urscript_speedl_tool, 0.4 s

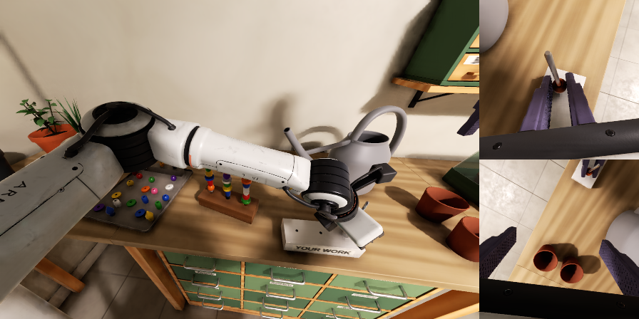R 418 115 192, 0 100 0, -24 0 97, 128. L 276 368 228, 58 79 21, 34 0 -94, 21. Base. Head 6 35. Camera 442, 0 57 82, 100 0 0

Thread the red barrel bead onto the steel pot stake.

speedl(in_tool([0.000, 0.000, 0.000, 0.00, 0.00, 0.00]), a=5) # right
rq_move(0) # right
speedl(in_tool([-0.002, 0.000, 0.000, 0.00, 0.00, 0.00]), a=5) # left
rq_move(188) # left
set_base([0.000, 0.000, 0.000])
set_head([0.00, 0.00])
